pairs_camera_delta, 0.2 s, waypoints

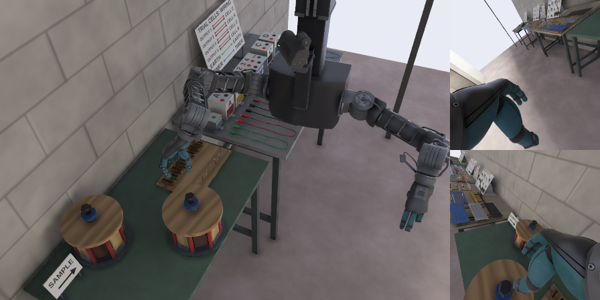R -165 76 1444, 16 84 52, -98 18 2, 56, tips 15 12 124, 24 82 125, 6 82 125, -10 40 66. L 606 222 1352, 9 69 72, 43 -68 59, 71, tips 15 -4 124, 24 -90 125, 6 -89 125, -10 -41 66. Base. Camera 1434, -6 -70 -71

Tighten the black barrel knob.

done
